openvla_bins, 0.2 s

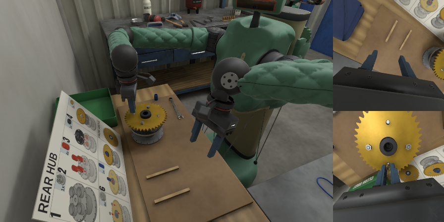R -133 -11 761, 2 77 63, 6 63 -77, 12. L 103 97 551, -23 86 46, -60 -50 62, 60. Camera 616, -1 -77 -63

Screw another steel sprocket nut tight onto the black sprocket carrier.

128 128 128 128 128 128 1 128 128 128 128 128 128 139
